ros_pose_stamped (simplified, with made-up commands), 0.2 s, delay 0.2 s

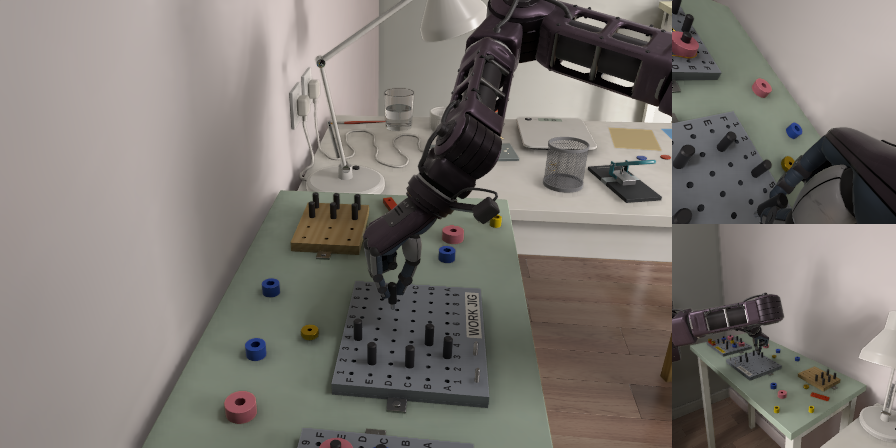R 480 -22 76, 0 0 -100, 91 42 0, 1, tips 13 29 104, 15 48 106, 5 38 53, -9 36 47, -18 35 43. Base. Camera 403 672 538, 18 -87 -47, -98 -19 -3
pose: {position: {x: 0.4799, y: -0.0224, z: 0.0760}, orientation: {x: 0.540, y: 0.842, z: -0.001, w: 0.001}}
gripper: {position: 0.0009}
thumb: {thumb_x: 0.0132, thumb_y: 0.0293, thumb_z: 0.1044}
index: {index_x: 0.0147, index_y: 0.0478, index_z: 0.1059}
middle: {middle_x: 0.0052, middle_y: 0.0379, middle_z: 0.0529}
ring: {ring_x: -0.0087, ring_y: 0.0355, ring_z: 0.0471}
little: {little_x: -0.0182, little_y: 0.0353, little_z: 0.0427}
base: {forward: 0.0000, left: 0.0000, turn_left: 0.000}

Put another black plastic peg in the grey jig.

pose: {position: {x: 0.4735, y: -0.0143, z: 0.0523}, orientation: {x: 0.539, y: 0.842, z: -0.001, w: 0.000}}
gripper: {position: 0.0000}
thumb: {thumb_x: 0.0150, thumb_y: 0.0414, thumb_z: 0.1003}
index: {index_x: 0.0153, index_y: 0.0362, index_z: 0.1009}
middle: {middle_x: 0.0052, middle_y: 0.0379, middle_z: 0.0528}
ring: {ring_x: -0.0089, ring_y: 0.0357, ring_z: 0.0470}
little: {little_x: -0.0179, little_y: 0.0353, little_z: 0.0426}
base: {forward: -0.0001, left: -0.0001, turn_left: 0.000}
